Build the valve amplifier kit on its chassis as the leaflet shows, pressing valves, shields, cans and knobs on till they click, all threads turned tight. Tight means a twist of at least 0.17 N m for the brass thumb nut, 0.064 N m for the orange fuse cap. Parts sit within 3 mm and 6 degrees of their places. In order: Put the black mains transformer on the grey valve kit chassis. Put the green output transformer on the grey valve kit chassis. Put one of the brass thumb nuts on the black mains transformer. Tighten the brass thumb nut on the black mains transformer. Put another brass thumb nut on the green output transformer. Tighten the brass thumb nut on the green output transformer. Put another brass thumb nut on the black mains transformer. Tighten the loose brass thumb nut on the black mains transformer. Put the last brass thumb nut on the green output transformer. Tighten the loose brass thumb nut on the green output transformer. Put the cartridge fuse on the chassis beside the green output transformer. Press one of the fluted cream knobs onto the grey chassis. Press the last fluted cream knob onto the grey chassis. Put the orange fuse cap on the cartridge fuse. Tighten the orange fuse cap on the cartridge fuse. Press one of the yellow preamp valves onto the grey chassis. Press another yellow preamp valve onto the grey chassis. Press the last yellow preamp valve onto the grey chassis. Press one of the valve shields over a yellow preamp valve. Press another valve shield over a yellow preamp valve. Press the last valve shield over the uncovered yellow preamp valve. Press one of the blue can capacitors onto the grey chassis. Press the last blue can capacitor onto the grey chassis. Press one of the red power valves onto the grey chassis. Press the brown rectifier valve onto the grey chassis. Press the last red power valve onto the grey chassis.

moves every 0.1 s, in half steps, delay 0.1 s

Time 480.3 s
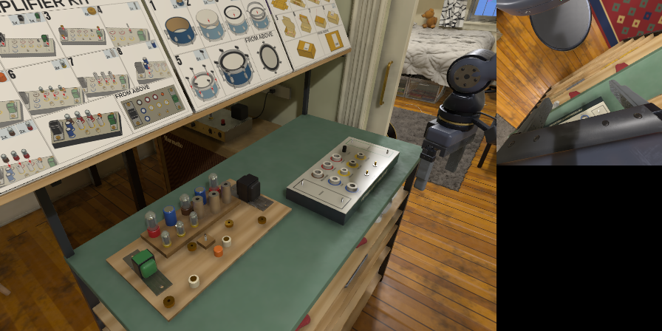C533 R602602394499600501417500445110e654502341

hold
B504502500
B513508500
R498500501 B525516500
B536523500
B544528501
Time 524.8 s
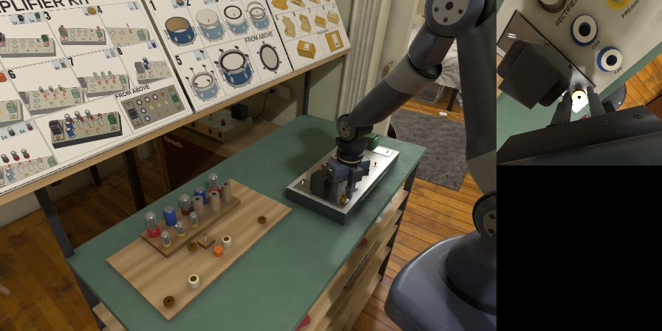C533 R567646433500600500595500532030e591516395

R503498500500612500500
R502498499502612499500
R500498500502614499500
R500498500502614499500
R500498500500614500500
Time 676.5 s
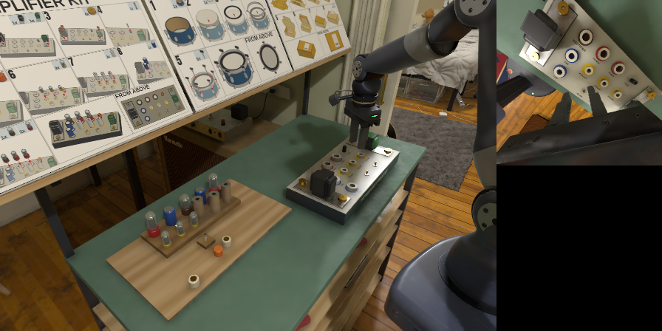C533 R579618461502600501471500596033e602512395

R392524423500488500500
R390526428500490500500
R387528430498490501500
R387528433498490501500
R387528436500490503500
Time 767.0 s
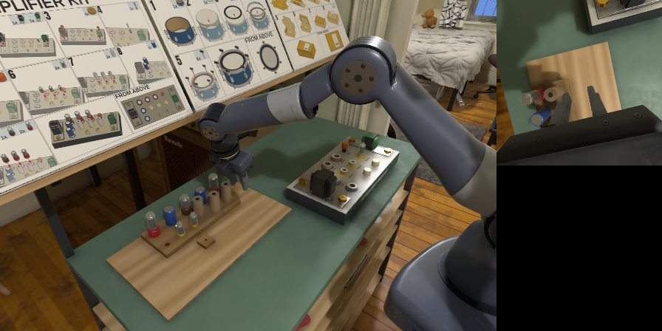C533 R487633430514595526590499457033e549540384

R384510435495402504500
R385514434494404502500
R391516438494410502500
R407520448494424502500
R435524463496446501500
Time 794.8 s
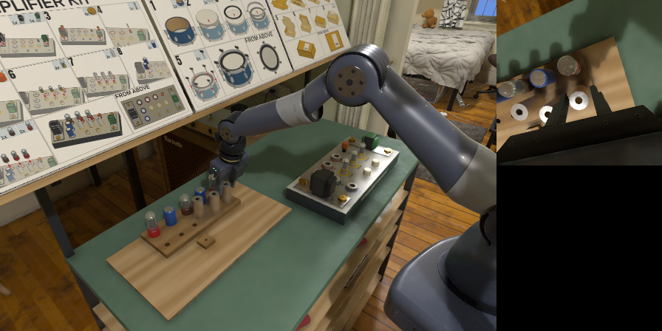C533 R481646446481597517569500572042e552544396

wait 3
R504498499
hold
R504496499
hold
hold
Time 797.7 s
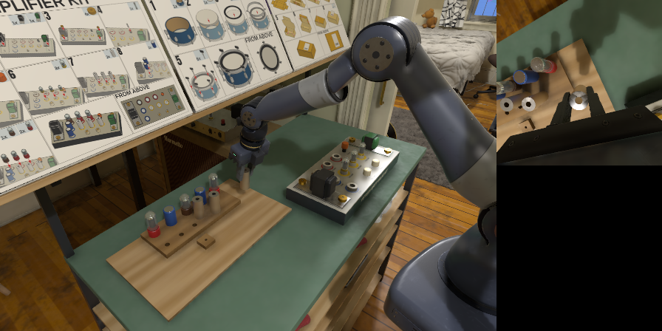C533 R499636452482596521578500563029e564531396

R624468540502528499500
R625468541503528500500
R625468544501528502500
R624468545500530500500
R619466546500530497500
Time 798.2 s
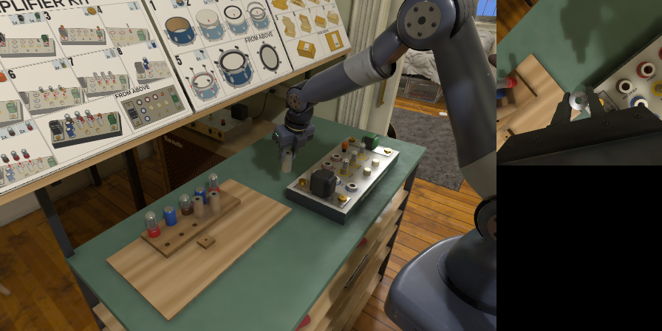C533 R532627463487596526591501541029e582520396

R619466549500532497500
R622466552500534500500
R619466552500534500500
R617464556499536498500
R616468557499538498500
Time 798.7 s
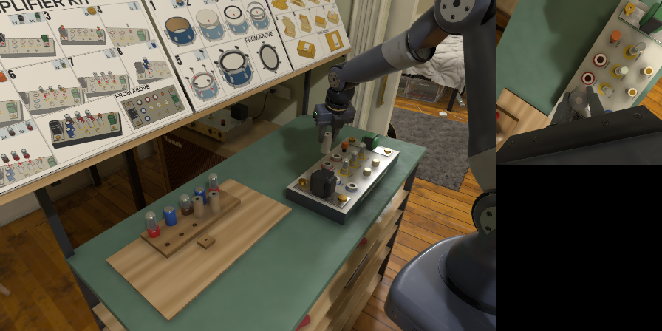C533 R565619477496596529599501512029e597515397

R615472563497540500500
R608484561496538498500
R592504554496534498500
R570522543497528500500
R543538527500518500500
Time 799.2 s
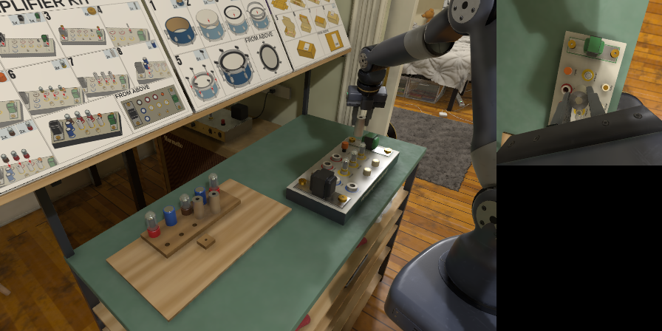C533 R594614492506597525597500478029e606517405

R520540512500508500500
R505526503
R501510502
hold
hold
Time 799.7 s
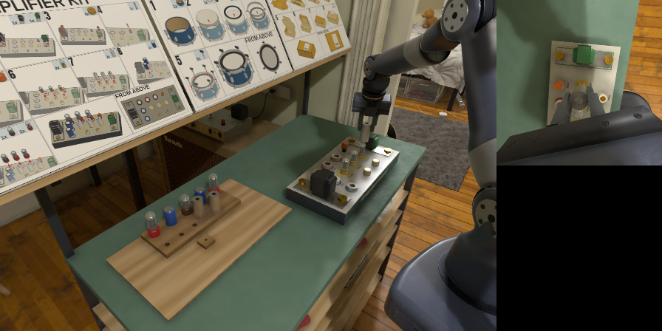C533 R600621496507597524595500470029e608522411

hold
R500500497
R499500496
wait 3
R500504500
R500510500
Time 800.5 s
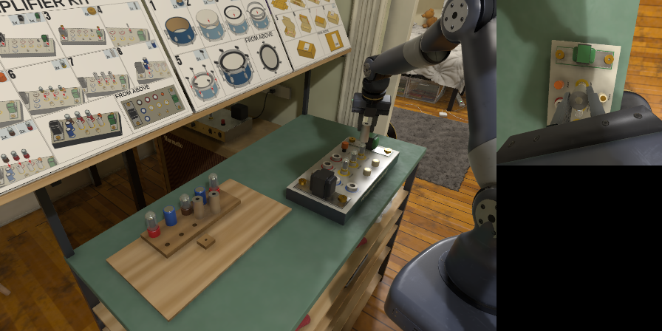C533 R599622496507597524595500470029e607522410

R500520500
R502530499
R502538499
R502542499
R502534499
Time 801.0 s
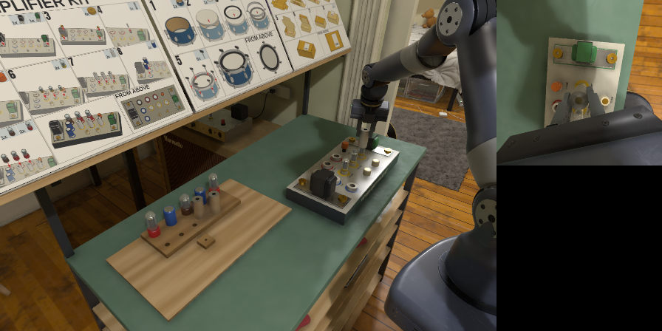C533 R599628496507597523595500470029e607524413

R502520499
R502508499
hold
hold
hold
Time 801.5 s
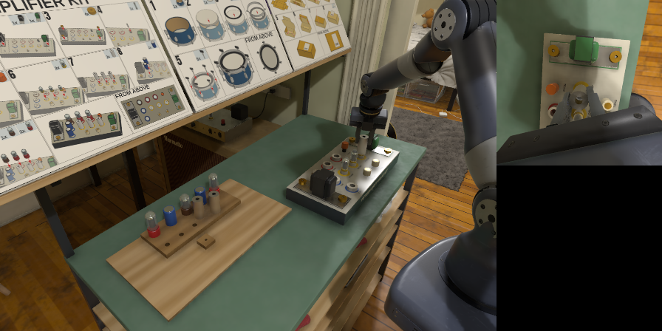C533 R599634496507597524595500470029e607526416

R499500498
R499502498
R502506499
R502508499
R502510499
R500510497
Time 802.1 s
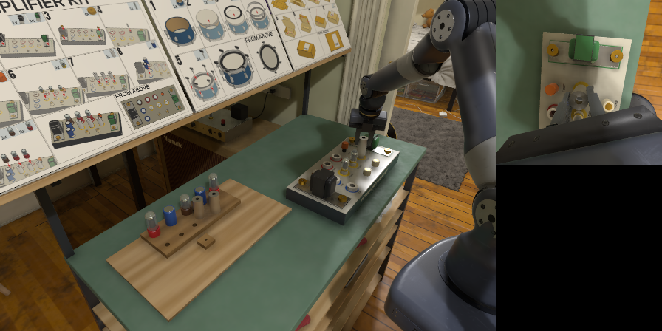C533 R599635497507597524595500470029e606527416

R502498499
hold
hold
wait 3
R500498497
R499500496
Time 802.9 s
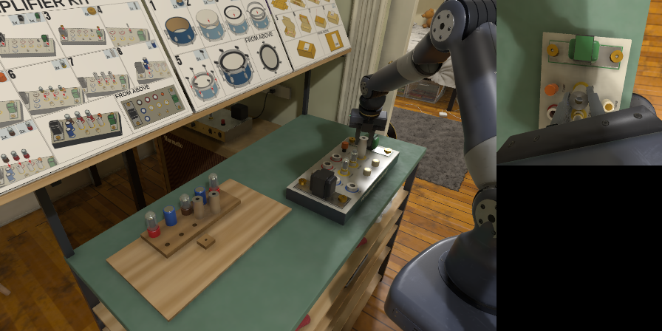C533 R599635497507597524595500470029e606527416

R501500494
hold
R503498497
R503498500
R500498503
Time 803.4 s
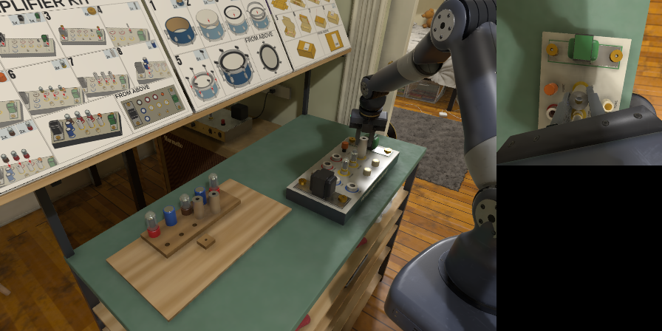C533 R600635496507597524595500470029e606527416

R497500500
hold
R497498497
R499498496
R502498496
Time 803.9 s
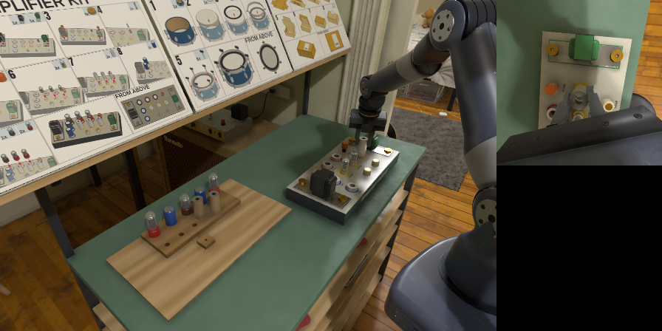C533 R599636496508597524595500470029e606527416

hold
R502498499
R503500500
R500502500
R499504498
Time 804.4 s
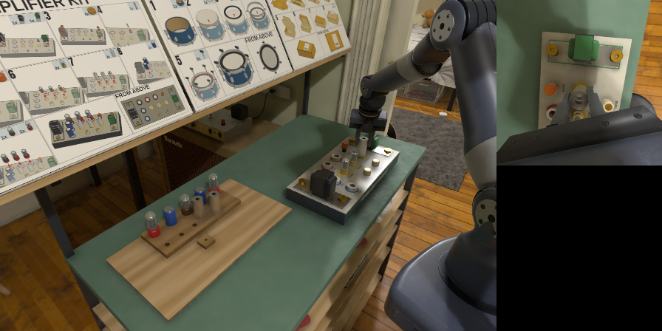C533 R600636496507597524595500470029e606527417

R499508498
R500510497
R500512497
R500510497
R499510498
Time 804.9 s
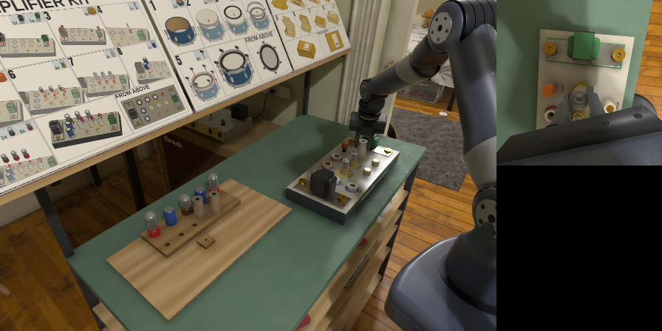C533 R599638496508597524595500470029e606528417

R500516500500500500500
R500520500
R500500500
hold
hold
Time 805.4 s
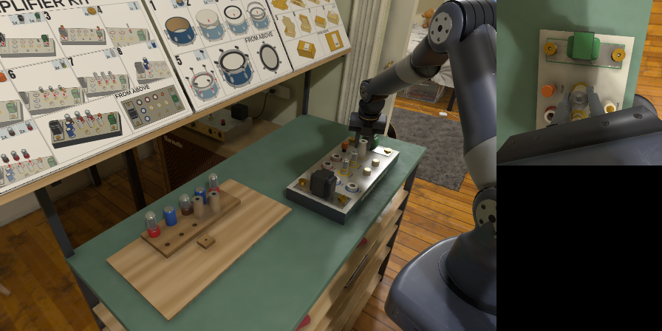C533 R600638496508597524595500469029e606528418

hold
hold
hold
R499496498
R499494498
hold
hold
R500498497
hold
hold
hold
R500498497500500500500
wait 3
R500498497500500500512
hold
hold
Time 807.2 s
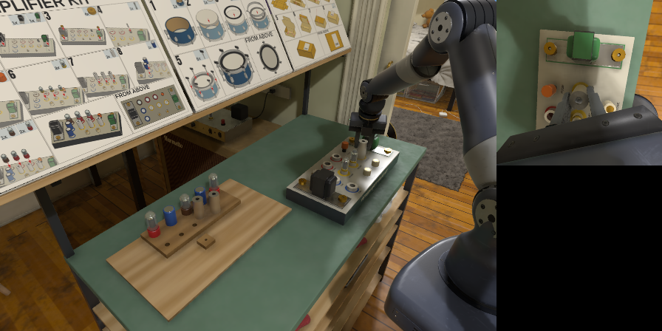C533 R599638496507597524595500470040e606528417

hold
R500496500
R500484500
R499468496500502500500
R496456485502508499500
R492450468503516497500
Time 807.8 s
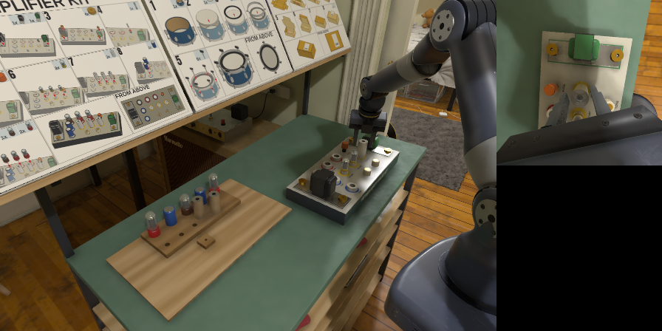C533 R599634496508597524595500468041e606525414

R479448434505536496500
R469452401507554496500
R458462381509568492500
R456476378508574491500
R449486379508578491500
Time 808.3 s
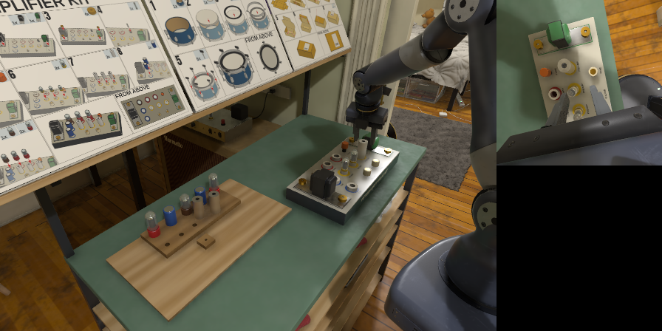C533 R592623476520595524576500435041e602515399

R444490377505582491500
R436496376504586489500
R430500379503592487500
R420504382500596487500
R411508387497600490500
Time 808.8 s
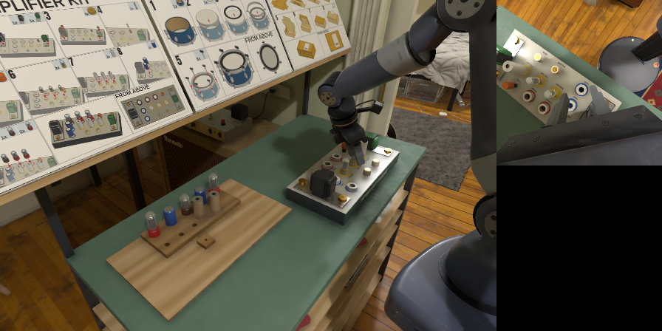C533 R576621444541591505510501400041e590513389

R400512396494604490500
R388514409492608491500
R376516429492610494500
R366518448493612495500
R358520470492612496500
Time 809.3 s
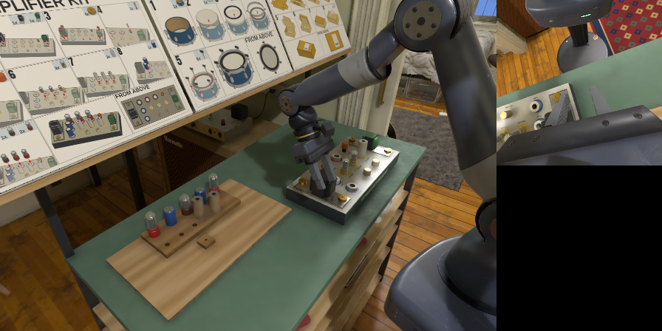C533 R544624417529587459418501443041e574523395

R352520488492610499500
R350522508494608502500
R353522521495602504500
R356522534497600505500
R359522547498596504500
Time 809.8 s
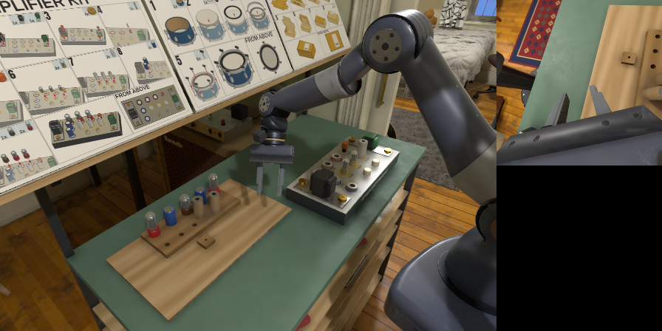C533 R509629417486584447404501528041e568532400

R367520556498588504500
R380518556499580506500
R409514547501562504500
R437510537501542502500
R468504521501522502500
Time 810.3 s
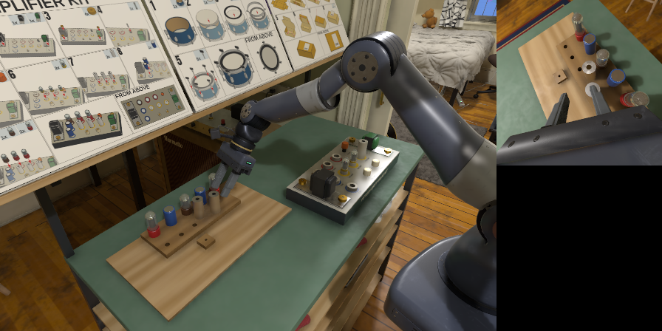C533 R476634430452582470448501585041e560541402

hold
hold
hold
hold
hold
R504498502
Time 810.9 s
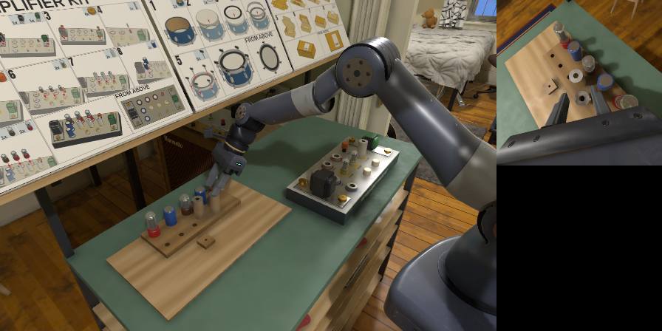C533 R472635433449582475456500590041e558542402

hold
hold
R503500500
R506508501
R506518501501500502500
R506530501
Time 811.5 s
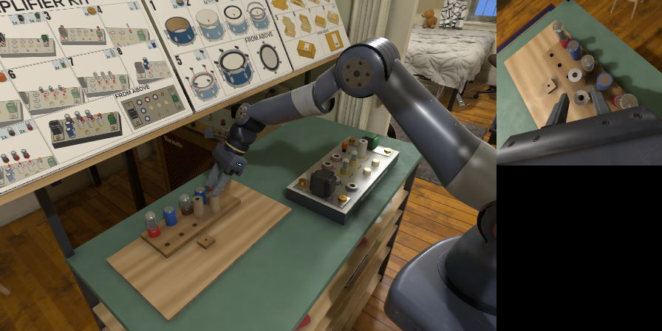C533 R473636433449582475456500590041e558543402

R504536499
R503532500
R502524499
R503512497
hold
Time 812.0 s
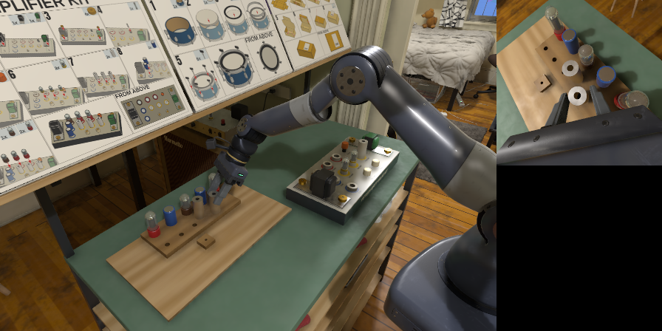C533 R473645433449582475456500590041e556547404

hold
hold
R503498500498500501476
hold
R503498500500500500500
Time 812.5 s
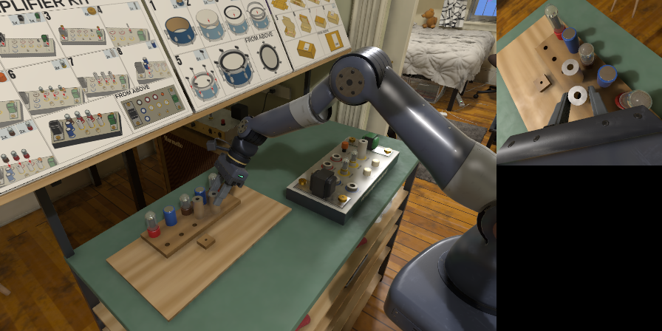C533 R473645433448582475456500590031e556547404

hold
R502496499
R502488499
R502480499
R503474500
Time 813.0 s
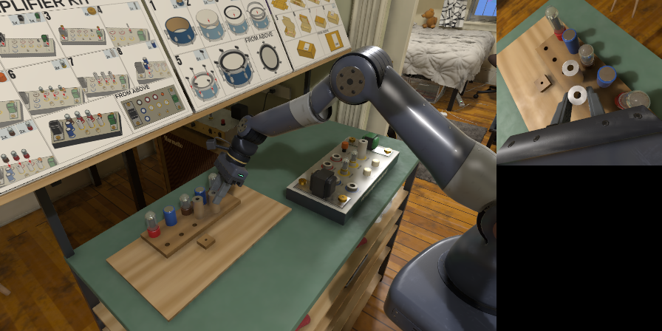C533 R473644433448582475456500590029e556547404

R503472500
R503482500
hold
hold
hold
R525488508500500503500
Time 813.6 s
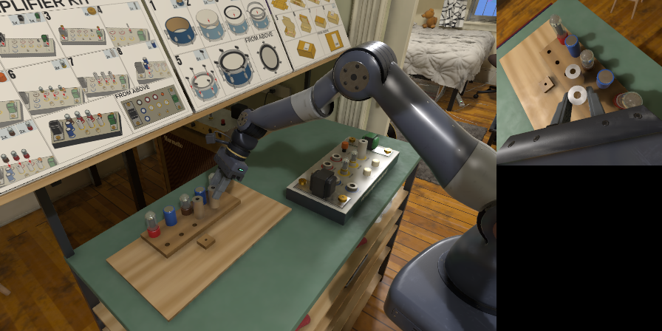C533 R473640433448582475456500590029e557544403

R551478520498500504500
R582468536495500507500
R605466545495500507500
R616462549496500508500
R619462549496498508500
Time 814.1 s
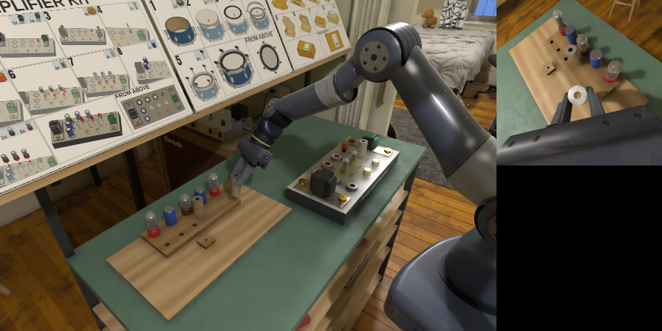C533 R492633442444578473457500590029e568537407

R623462551495498507500
R626464554497498505500
R624466552498498504500
R626464554
R627466553
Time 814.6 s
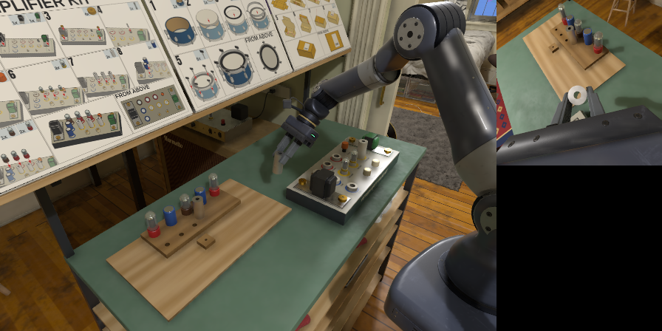C533 R525624456440574471456499590029e587529412

R624468552
R624472552500498497500
R624474552502498496500
R629476554502498493500
R629482554504498492500
